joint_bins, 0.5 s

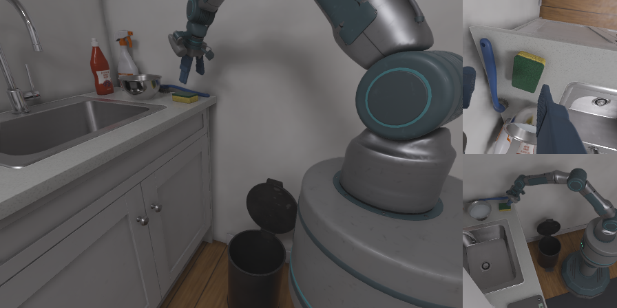R joints 8 41 72 10 42 -31, 801 -87 1014, 42 7 -91, -28 96 -6, 89. Torso joints 159. Camera -36 451 1163, 65 -62 -43, -69 -73 1

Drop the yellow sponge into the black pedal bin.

125 149 117 128 118 132 227 128
